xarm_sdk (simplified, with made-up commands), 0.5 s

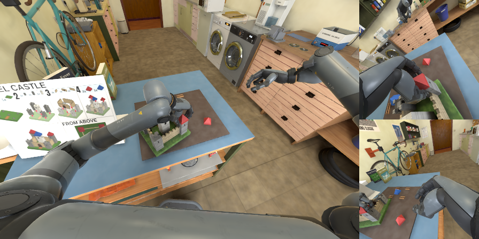R 635 -317 234, -28 74 -61, 93 35 1, 16, tips 17 30 123, 25 63 124, 6 63 125, -13 40 67. L 486 11 142, 1 1 -100, -66 75 0, 41, tips 16 -19 123, 26 -76 124, 6 -76 124, -13 -42 57. Base. Head 3 52. Camera 126 4 590, 62 4 -78, 6 -100 0
right.set_servo_cartesian([635.1, -317.4, 234.0, 179.5, -52.2, 111.2])
right.set_gripper_position(140)
right.move_thumb(16.8, 30.5, 123.5)
right.move_index(24.9, 62.8, 124.3)
right.move_middle(5.6, 62.8, 124.9)
right.move_ring(-13.1, 40.2, 66.7)
left.set_servo_cartesian([486.2, 11.0, 142.3, -179.8, 0.7, -138.7])
left.set_gripper_position(363)
left.move_thumb(15.6, -18.6, 123.2)
left.move_index(26.2, -76.0, 124.2)
left.move_middle(5.6, -76.2, 124.3)
left.move_ring(-13.5, -41.8, 56.6)
base.move(0.0, 0.0, 0.0)
head.move(3.3, 51.6)

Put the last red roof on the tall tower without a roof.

right.set_servo_cartesian([635.2, -317.3, 234.2, 179.5, -52.2, 111.2])
right.set_gripper_position(141)
right.move_thumb(16.7, 30.4, 123.2)
right.move_index(25.4, 63.3, 124.3)
right.move_middle(5.6, 62.8, 124.8)
right.move_ring(-13.3, 40.7, 66.3)
left.set_servo_cartesian([487.0, 9.6, 164.5, -179.8, 0.6, -139.2])
left.set_gripper_position(470)
left.move_thumb(16.1, -12.2, 123.3)
left.move_index(26.2, -81.2, 124.2)
left.move_middle(5.6, -81.7, 124.3)
left.move_ring(-13.4, -41.7, 63.3)
